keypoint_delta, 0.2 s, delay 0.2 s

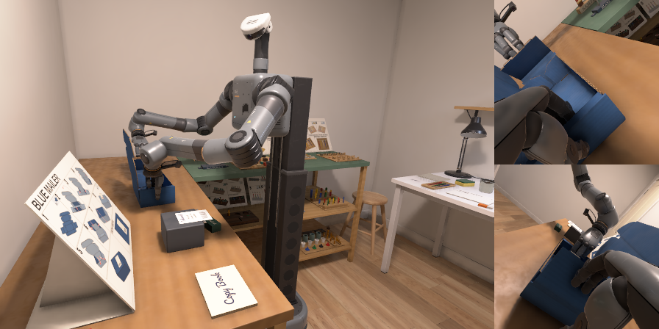R -478 339 1287, 13 96 -26, 42 -29 -86, 58, tips 17 10 124, 27 84 125, 6 86 125, -13 40 66. L -344 409 1033, -3 100 0, 35 1 -94, 7, tips 19 -37 123, 25 -61 124, 6 -59 122, -14 -43 55. Base. Camera 452, 1 25 97, 100 -4 0

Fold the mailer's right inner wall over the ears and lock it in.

R520494455486498530492515518t500500500i500500500m500499500r500500500 L499519496507500509511500496t501476490i499511496m500506497r500500501 B500500500
